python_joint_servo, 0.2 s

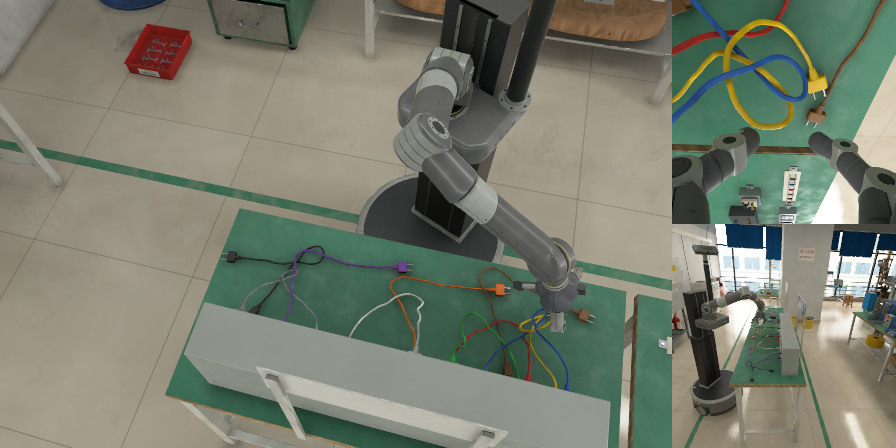R joints -18 63 59 98 -67 47 -121, 314 572 941, -15 30 -94, -91 -40 2, 47, tips 0 -36 176, 30 124 157, 0 35 178, -30 120 161. Torso joints 843. Base. Camera 1091 554 2471, -35 -35 -87, -64 77 -5
arm.servo_j([-0.313, 1.098, 1.037, 1.707, -1.173, 0.827, -2.107])
arm.gripper.move(0.047)
arm.move_thumb(0.000, -0.036, 0.176)
arm.move_index(0.030, 0.124, 0.157)
arm.move_middle(0.000, 0.035, 0.178)
arm.move_ring(-0.030, 0.120, 0.161)
torso.move(0.843)
base.move(0.000, 0.000, 0.000)

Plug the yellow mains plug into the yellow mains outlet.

arm.servo_j([-0.329, 1.173, 1.045, 1.698, -1.188, 0.903, -2.414])
arm.move_middle(0.000, 0.034, 0.178)
arm.move_ring(-0.030, 0.123, 0.158)
